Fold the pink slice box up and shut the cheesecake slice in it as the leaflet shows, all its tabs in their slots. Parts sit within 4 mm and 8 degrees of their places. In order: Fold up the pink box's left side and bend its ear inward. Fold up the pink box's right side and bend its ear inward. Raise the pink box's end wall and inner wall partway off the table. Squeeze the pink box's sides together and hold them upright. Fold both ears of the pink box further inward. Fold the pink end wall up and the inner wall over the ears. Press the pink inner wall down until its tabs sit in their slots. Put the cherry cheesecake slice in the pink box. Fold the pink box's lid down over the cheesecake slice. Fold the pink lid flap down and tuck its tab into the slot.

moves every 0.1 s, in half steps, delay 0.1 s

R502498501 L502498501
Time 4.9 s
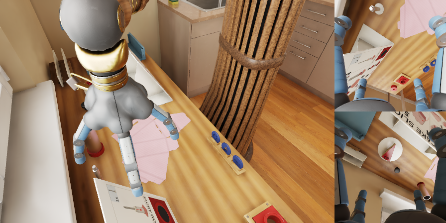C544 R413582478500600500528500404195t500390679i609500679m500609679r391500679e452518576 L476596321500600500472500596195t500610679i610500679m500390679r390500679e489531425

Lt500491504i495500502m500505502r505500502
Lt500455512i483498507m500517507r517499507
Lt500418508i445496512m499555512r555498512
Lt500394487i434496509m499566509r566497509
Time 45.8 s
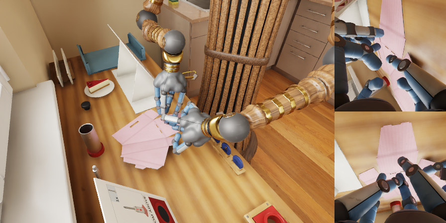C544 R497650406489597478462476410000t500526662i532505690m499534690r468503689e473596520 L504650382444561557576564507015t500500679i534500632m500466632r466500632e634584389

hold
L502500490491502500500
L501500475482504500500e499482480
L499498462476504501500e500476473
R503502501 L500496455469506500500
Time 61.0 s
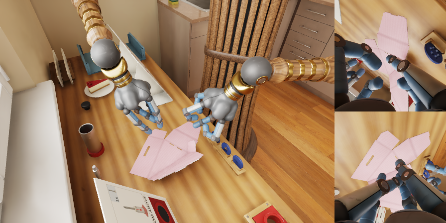C544 R480638379539591492585460465000t500526662i525505688m499534690r468503690e426542483 L523643379448586500581549531015t500500679i534500632m500466632r466500632e660591405

R467556537488488490500e509542545 L490514516480480488500
R475550530490492494500 L493514513482482491500
R480540523492496497500 L496510511486486494500
R494522514496498497500 L499504507491492496500
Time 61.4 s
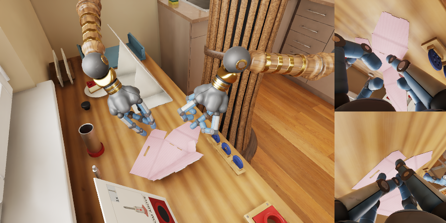C544 R473650386547588488584452476000t500526662i525505688m499534690r468503690e428551492 L521647381457588481580547536015t500500679i534500632m500466632r466500632e654596410

R500506504
L503500501500500500500
hold
hold
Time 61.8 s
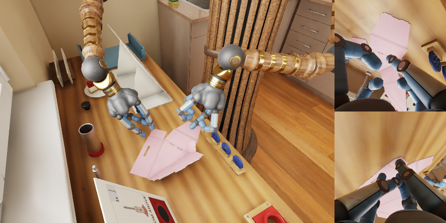C544 R472652387548587487584451476000t500526662i525505688m499534690r468503690e428552493 L521647381459588478580547537015t500500679i534500632m500466632r466500632e653596411

L503498501
hold
R505496502
hold
hold
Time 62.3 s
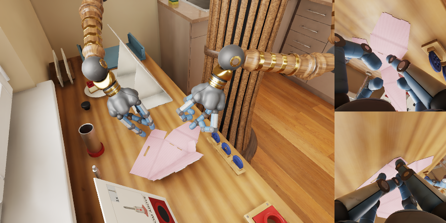C544 R472651387548587487584451476000t500526662i525505688m499534690r468503690e428551493 L521647381459588478580547537015t500500679i534500632m500466632r466500632e653596411

hold
Lt500498499i499500504m500502504r501500504
Lt500490495i495499523m500506523r506500523
Lt500483489i498497544m499508544r502498544
Lt500480487i503496547m499496547r497497547
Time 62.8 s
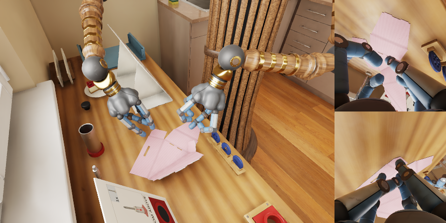C544 R472651387548587487584451476000t500526662i525505688m499534690r468503690e428551493 L521647381459588478580547537001t500490673i532498659m500469660r469499660e653596411

Lt500481485i502496530m499497530r498497530
Li496498511m500502511r503499511
Lt500493494m500506502
Lt500498499m500502500
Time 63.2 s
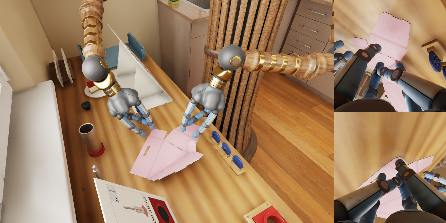C544 R472651387548587487584451476000t500526662i525505688m499534690r468503690e428551493 L521647381459588478580547537000t500472660i534495690m499464690r466497690e653596411

Lt500499499m500504499r502500500
Rt500501500i499500499m500497499r500500499 Lt500498498
Rt500496504i502498494m500487490r505499491 Lt500498498
Rt500486510i503496474m501493471r505498472
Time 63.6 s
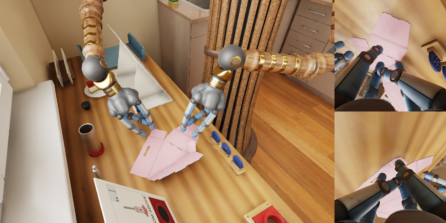C544 R472651387548587487584451476000t500525663i521505687m499530688r472503687e428551493 L521647381459588478580547537000t500472660i532495689m499464690r467497690e653596411

Rt500480514i509496453m501500452r498497452
Rt500479514i516497454m501506451r488498455
Rt500476515m501498463r489499477
Rt500490505m500502487r493500494 Lm500503499
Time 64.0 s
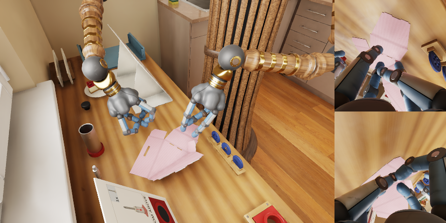C544 R472651387548587487584451476007t500507676i531500635m500533636r469500635e428551493 L521647381459588478580547537000t500472660i532495689m499464690r468497690e653596411

Rt500493503i504500497m500502496r497500497 Lt500499498
Rt500495503 Lm500502500
R503502501 L502506499t500500499
R504508498 L500518496t500496497m500501500
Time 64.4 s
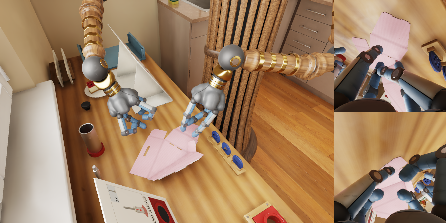C544 R472652387548587487584451476015t500500679i535500632m500535632r466500633e428552493 L521648381459588478580547537000t500473660i532495689m499463690r468497690e653596411

R505512497499500503500 L498528492t500496497m500504499
R505512497 L499530489t500497497
R504512500 L497528490t500499499m500503499
R504512500 L496524491t500500499
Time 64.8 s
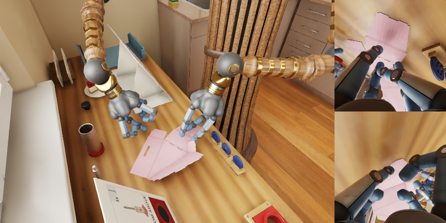C544 R473655386547587487584451477015t500500679i535500632m500535632r466500633e429553492 L520654379459588478580547537000t500472660i532495689m499464690r468497690e652597411

R505512497 L497520495t500501501
R505512497 L501518497t500500499m500501500
R506514499 L504514498t500499499m500501500
R506516499e506504486
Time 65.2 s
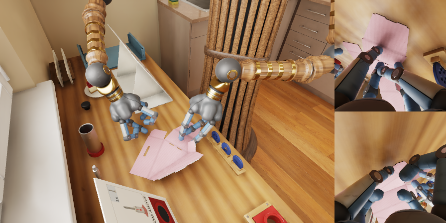C544 R474658386547587487584451477015t500500679i535500632m500535632r466500633e431555491 L519657378458588478580547537000t500473660i531493689m499464690r468495690e652597411

R509514496
R513506494502500499500 Lt500498499i500503501m500502500
R515500495 Li500504501r500503500
R514498497 Lt500499499i501504501m500503500
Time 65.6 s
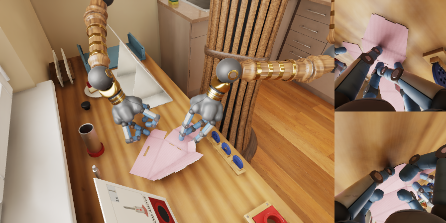C544 R476660385547587488584451476013t500502678i535500632m500535632r466500633e432555488 L519657378458588478580548537000t500472660i531492690m499463691r468495690e652597411

R511498499t500497502 L500512500t500498498i503505501m500505499r500503500
R509500500500498500500 Lt500498499i504505501r500503500
Rt500498501 Lt500499499i503505501m500504499r499503500
R508502498 Lt500498498m500504499r500504500
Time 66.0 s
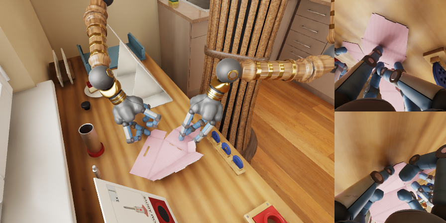C544 R476659385547587488584451477014t500501679i535500632m500535632r466500633e432555488 L519657378458588478580548537000t500472660i530493690m499463691r468495690e652597411

Lt500498498i504505500
R509500500t500498501 Lt500499499i505506501r500504500
R509494500t500498501 Li505506500m500504499
R509488500501500502500 Li504506500
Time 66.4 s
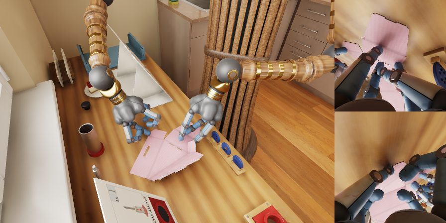C544 R476659385547587488584451477016t500498679i535500632m500535632r466500633e432555488 L519657378458588478580548537000t500472660i531494689m499464690r468496690e652597411

R509482500501502511500 Lm500503499
R511478499t500502499 Lm500502499
R510474497498500501500t500503499 Li505507501m500501500
R510474497496500493500t500505498 Lt500499499m500501500
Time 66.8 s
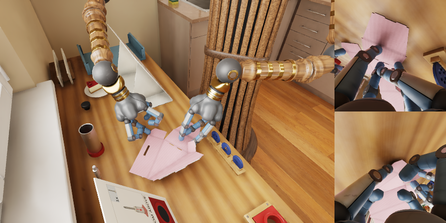C544 R477655385543589488586455476020t500495681i535500632m500535632r466500633e430552488 L519657378458588477580548537000t500472660i533494689m499464690r468496689e652597411

R513474495498500492500t500506497e497496499 Li506507502
R520474495t500504498 L503512501501502497500m500501500r499504500
R525474492 Li505507502
R529478492503498496500t500505497 Li503507501m500502500
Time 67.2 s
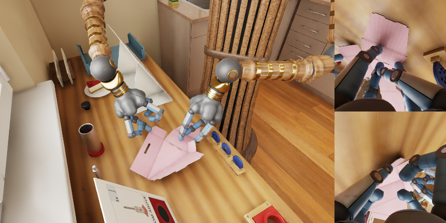C544 R480649383545588487585453476021t500494682i535500632m500535632r466500633e428550488 L519657378458588478580548536000t500472660i532494689m499462691r468497689e652597411

R533482490505498497500 Li502508501m500503499r501503500
R539484489507498496500t500508495 Li500508501m500504499r502503500
R543488487507500496500t500507495 L501514502
R543494487508502498500t500503498 Li502508501m500502500r501503500
